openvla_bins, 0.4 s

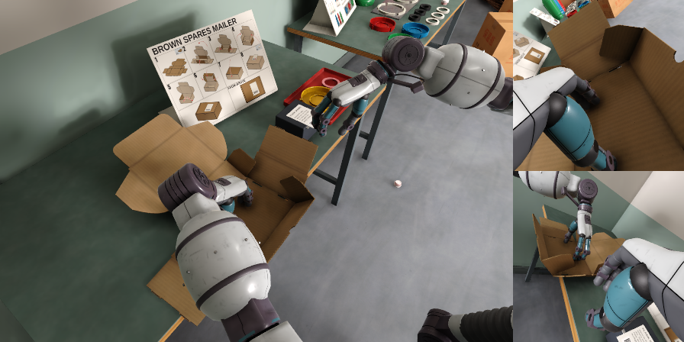R 209 -115 929, -24 73 64, -93 2 -37, 44, tips 21 25 153, 30 90 155, 6 89 154. L -58 119 894, 4 68 73, -46 66 -59, 98, tips 21 1 153, 30 -117 155, 6 -117 153. Base. Camera 1540, 0 -68 -74

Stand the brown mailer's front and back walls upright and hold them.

111 157 88 133 179 158 69 128 128 129 128 125 128 128 128 128 127 107 89 129 130 94 255 129 138 127 128 119 127 128 118 128 128 128 128
